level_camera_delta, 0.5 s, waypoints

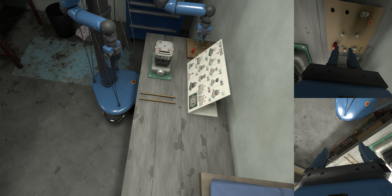R -126 853 763, 8 99 -6, 60 0 80, 94. L 464 925 1060, 2 99 -13, 99 -4 -14, 28. Base. Camera 1046, 7 86 51, 100 -8 0

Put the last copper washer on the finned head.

R500500500500500501500 L582545550480431501500 B500500500
